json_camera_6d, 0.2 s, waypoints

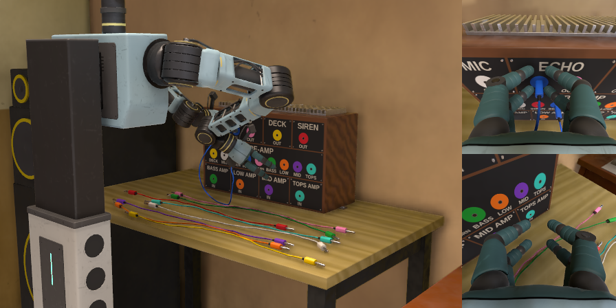R 110 48 1834, 81 53 25, 18 18 -97, 24, tips 18 -20 131, 19 20 131, -19 20 132, -19 -20 131. L 3 -100 2026, 65 11 75, 74 11 -66, 16, tips 19 17 131, 19 -15 131, -19 -16 130, -19 16 131. Base. Camera 511, 0 -98 -18
{"right": {"position": [0.110, 0.048, 1.834], "rotation": [0.562, -0.826, -0.046, 0.183, 0.178, -0.967], "gripper": 0.024, "thumb": [0.018, -0.020, 0.131], "index": [0.019, 0.020, 0.131], "middle": [-0.019, 0.020, 0.132], "ring": [-0.019, -0.020, 0.131]}, "left": {"position": [0.003, -0.100, 2.026], "rotation": [0.160, -0.987, 0.011, 0.744, 0.114, -0.659], "gripper": 0.016, "thumb": [0.019, 0.017, 0.131], "index": [0.019, -0.015, 0.131], "middle": [-0.019, -0.016, 0.130], "ring": [-0.019, 0.016, 0.131]}, "base": [0.000, 0.000, 0.000]}

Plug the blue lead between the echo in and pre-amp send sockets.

{"right": {"position": [0.158, 0.067, 1.788], "rotation": [0.571, -0.805, -0.157, -0.017, 0.180, -0.983], "gripper": 0.025, "thumb": [0.018, -0.021, 0.131], "index": [0.019, 0.020, 0.131], "middle": [-0.019, 0.020, 0.132], "ring": [-0.019, -0.020, 0.131]}, "left": {"position": [0.000, -0.100, 2.022], "rotation": [0.170, -0.985, 0.012, 0.744, 0.120, -0.657], "gripper": 0.033, "thumb": [0.019, 0.024, 0.131], "index": [0.019, -0.025, 0.131], "middle": [-0.019, -0.020, 0.130], "ring": [-0.019, 0.020, 0.130]}, "base": [0.000, 0.000, 0.000]}
